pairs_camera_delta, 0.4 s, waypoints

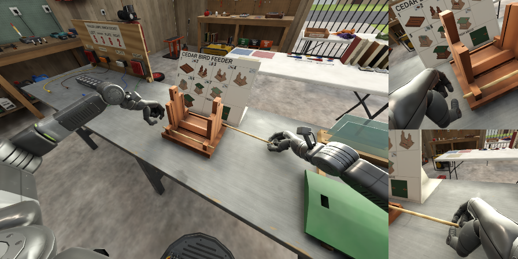R 313 62 575, -55 30 78, 50 -63 60, 0, tips 18 35 106, 19 55 108, 6 43 74, -10 40 66, -22 40 59. L -163 -36 620, 29 78 56, -50 62 -60, 8, tips 18 -30 106, 18 -63 108, 7 -43 74, -10 -40 66, -22 -39 59. Base. Head 16 40. Camera 480, -3 -70 -71

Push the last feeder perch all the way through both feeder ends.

R: position x=+0 y=+0 z=+0 grip=+1 thumb thumb_x=+1 thumb_y=+7 thumb_z=-3 index index_x=+1 index_y=-6 index_z=-3 middle middle_x=+0 middle_y=+0 middle_z=-5 ring ring_x=+0 ring_y=+0 ring_z=-5 little little_x=+1 little_y=+0 little_z=-3 | L: position x=+0 y=+0 z=+0 grip=+1 index index_x=+0 index_y=+0 index_z=+0 middle middle_x=+0 middle_y=+0 middle_z=+0 ring ring_x=+0 ring_y=+0 ring_z=+0 little little_x=+0 little_y=+0 little_z=+0 | base forward=+0 left=+0 turn_left=+0.0
